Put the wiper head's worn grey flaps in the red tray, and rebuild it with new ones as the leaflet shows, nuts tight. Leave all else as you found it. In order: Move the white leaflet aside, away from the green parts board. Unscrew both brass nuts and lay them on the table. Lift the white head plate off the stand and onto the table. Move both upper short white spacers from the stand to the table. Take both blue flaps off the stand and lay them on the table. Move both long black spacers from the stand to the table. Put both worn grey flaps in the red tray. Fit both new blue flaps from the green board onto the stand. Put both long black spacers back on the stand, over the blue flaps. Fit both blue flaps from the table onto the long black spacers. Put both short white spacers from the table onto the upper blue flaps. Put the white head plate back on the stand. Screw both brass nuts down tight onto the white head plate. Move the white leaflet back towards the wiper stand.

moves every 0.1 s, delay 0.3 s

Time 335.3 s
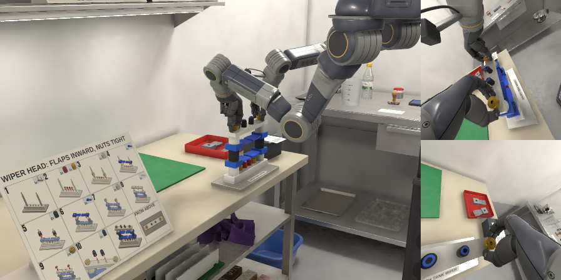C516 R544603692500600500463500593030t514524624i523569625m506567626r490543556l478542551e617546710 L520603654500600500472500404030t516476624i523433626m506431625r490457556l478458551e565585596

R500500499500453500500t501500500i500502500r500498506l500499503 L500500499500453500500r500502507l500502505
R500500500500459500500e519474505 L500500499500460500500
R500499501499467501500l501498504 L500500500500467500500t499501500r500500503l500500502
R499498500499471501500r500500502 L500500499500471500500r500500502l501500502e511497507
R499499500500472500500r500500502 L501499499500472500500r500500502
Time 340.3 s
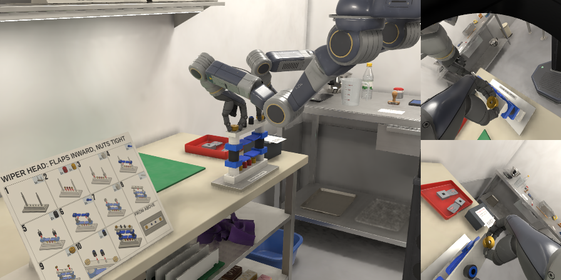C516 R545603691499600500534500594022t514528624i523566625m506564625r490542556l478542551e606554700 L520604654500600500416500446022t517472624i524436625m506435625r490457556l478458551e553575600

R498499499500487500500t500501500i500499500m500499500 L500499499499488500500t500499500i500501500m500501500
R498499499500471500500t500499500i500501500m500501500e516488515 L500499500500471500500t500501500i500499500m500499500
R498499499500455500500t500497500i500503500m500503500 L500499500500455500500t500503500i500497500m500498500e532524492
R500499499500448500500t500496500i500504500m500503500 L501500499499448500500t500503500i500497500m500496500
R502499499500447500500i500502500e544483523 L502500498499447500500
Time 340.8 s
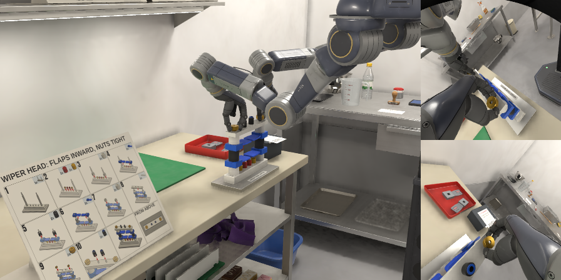C516 R545603692499600500520500598024t514527624i524567625m506565626r490542556l478542551e606551702 L520603654500600500424500435024t516473624i525435625m506434625r490457556l478458551e554577600

R502499499501447500500 L502499498500447500500
R502499499501448500500t501499500m500503500r500499502l500499501e546480516 L502500499500448500500i499499500m500499500r500501502l500501501
R501498499500450500500t501500500l500499504 L501500499500451500500t499500500i499498500r500502506l501502505
R501499499499453500500i500501500m501502500r500499506l500499503e533476508 L500500499500454500500r500502504l500501504
R500500499499459500500r500499504l501499505 L500500499500459500500t499500500r500502507l500501503
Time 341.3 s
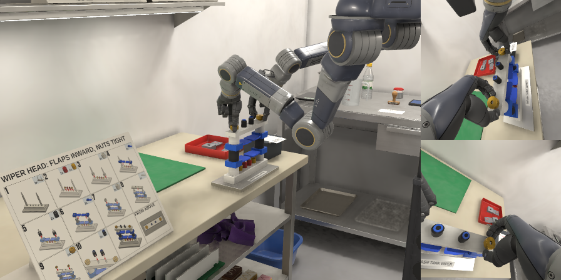C516 R545603691500600500430500571031t514523624i524569625m506568626r490542556l478542551e627543714 L520603654500600500512500401030t516476624i525432625m506430625r490457556l478458551e573590593

R499499500500467501500 L501500499500466501500l501502503
R499499500500471501500r500500502l500500503 L501500499499471501500r500501505l501502503
R500499500500472500500r500500502l500500502 L501500499499472500500r500500502e509495510
R500498500500472500500 L501500499500471500500r500500501
R500498499500471501500r500500502e503528498 L501500499500471500500l500499501
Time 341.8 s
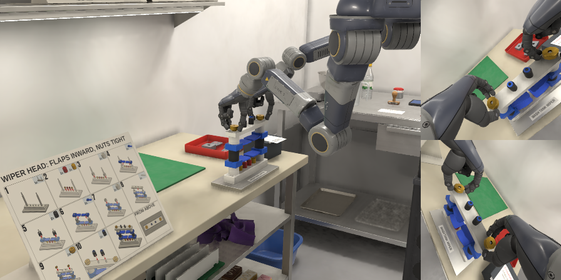C516 R545603691500600500400500501032t515523624i524570625m506570626r490540562l478540557e641531718 L520603654499600500578501438032t515476624i524430625m506430625r490460564l479461556e584593588

R500499498500470501500r500500502l501500501e501543495 L501499499500471500500
R500500498500466500500r500500502e490546491 L500499499500467500500
R500500498500458499500 L500500499500459500500l500500501
R501500498501451500500l500499501 L500500498500452500500
R500499499501448500500 L500499498500449500500
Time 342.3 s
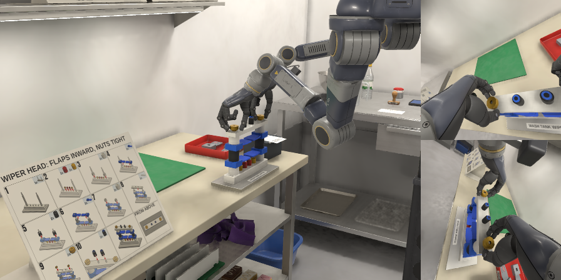C516 R545603692499600500414500448032t515523624i524570625m506570626r490540565l479540559e643539717 L520603654500600500599500489032t515476624i524430625m506430625r490460566l479461559e588590594

R500499498500456500500e454493491 L500499499500456500500
R499499498500476500500 L500499498500476500500
hold
R502498498501499500500
hold
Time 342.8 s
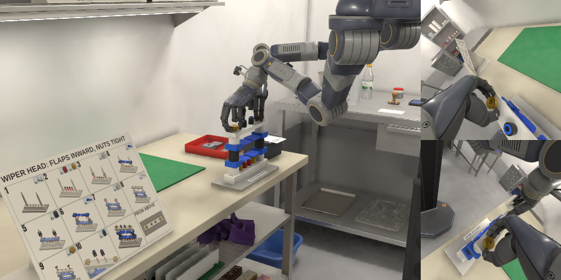C516 R545603692499600499476499403032t515523624i524570625m506570626r490540566l478539560e624546712 L520604654500600500578500562032t515476624i524430625m506430625r490460566l479461559e586577611

hold
Rt500503500i500498500m500497499 Lt500498500i500503500m500503500
Rt500505500i500496500m500494499 Lt500496500i500505500m500505500
Rm500494500 Lt500496500i500505500m500505500
R501499498500501500500t500505500i500496500m500496500 L500499499500501500500t500496500i500506500m500506500
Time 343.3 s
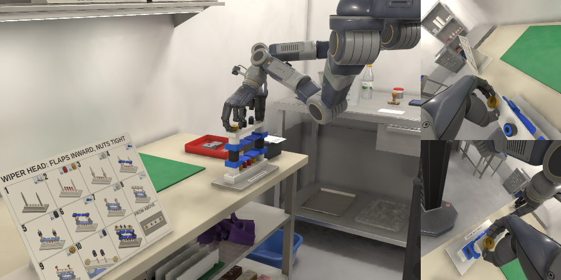C516 R545603692499600500483500402032t515523624i524570625m506570626r490540566l478539560e622545712 L520603654500600500575500567032t515476624i524430625m506430625r490460566l479461559e586576612

Rt500499500i500496500m500496500 Lt500501500i500505500m500500499
R501500498500502500500t501503499i500499500m500499499 L501499498501502500500t499500500i500501500m500502499
R501500498500505500500t501508498i500498499m500497499r500500499l501501498 L501500499501505500500t500494499i499502499m500504498
R501499499500511500500t502515496i499496499m500495498r500500497l501500497 L501500499500511500500t501488497i499504498m500506498r500500497l501500498
R501499498501527500500t502516496i499495499m499494498 L501500499500527500500t501490498
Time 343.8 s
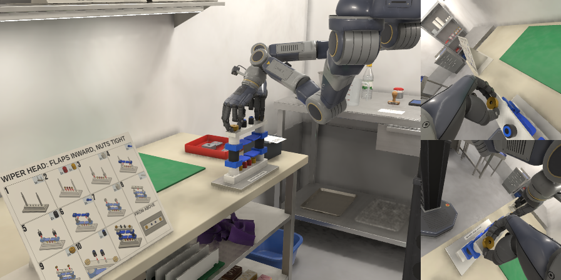C516 R545603692499600500481500402025t514525625i524566625m506564625r490540566l478539560e622545712 L520603654500600500575500566025t515475625i524436626m506433626r490460566l479461559e586576612

R501499498501543500500i499494498r500500497l501500497e540503508 L501500498500543500500t500490498i499505499r500500497l501499497
R501499498500548500500i499494498m499493497r500500497 L501499498500548500500r500500497l501500497
R501499498499546500500l501501497e534491506 L501499498500546500500m499506499r500500497
R500499498500542501500r500500497 L500499498501542500500t500489497i499506498m499507498r500500497l500500498
R500499498500537500500 L500499498501537500500t500488497i499507498m500508498r500500497l500500498
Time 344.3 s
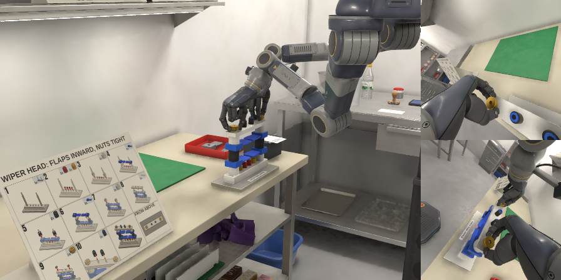C516 R545603692500600501437501423022t514528624i524566625m506564625r490540562l479539556e633547714 L520604654500600500598500522022t516472624i524436625m507434625r490460563l479461557e588584604

R501499497500534500500t503514496m500494498r500501497l500500498e507491502 L500500498500534500500t500487496m500508497l500500498
R500499497500534500500 L500500498500534500500t499487496r500499498l500499498
R500500497500534500500 L500499498501534500500t498491498i500504499m500505498r500499498e493503494
R500499497501534500500r500501498l500501499 L500499498501534500500l500499499
R500499497501538500500 L500499498500537500500t498490497r499499499l500499499
